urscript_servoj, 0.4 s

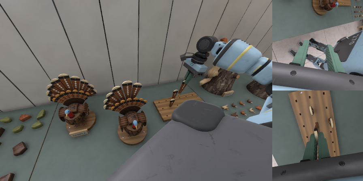R joints 131 101 -102 98 97 -95 -66, 334 -594 220, 8 16 -98, 91 -42 0, 5. L joints 78 73 -20 123 -48 90 13, 329 257 410, 0 -70 -71, -72 -49 48, 37. Torso joints 459. Base. Head -40 42. Camera 145 -54 583, 57 -48 -66, -64 -77 0
servoj([2.2802, 1.7591, -1.7814, 1.7180, 1.6854, -1.6521, -1.1553]) # right
rq_move(244) # right
servoj([1.3587, 1.2682, -0.3433, 2.1474, -0.8344, 1.5785, 0.2277]) # left
rq_move(168) # left
set_torso([0.459])
set_base([0.000, 0.000, 0.0000])
set_head([-0.6973, 0.7251])

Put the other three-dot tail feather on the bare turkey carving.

servoj([2.2877, 1.7342, -1.7191, 1.9006, 1.8569, -1.6021, -0.9355]) # right
rq_move(255) # right
servoj([1.3673, 1.2660, -0.3424, 2.1466, -0.8326, 1.5815, 0.2325]) # left
set_torso([0.458])
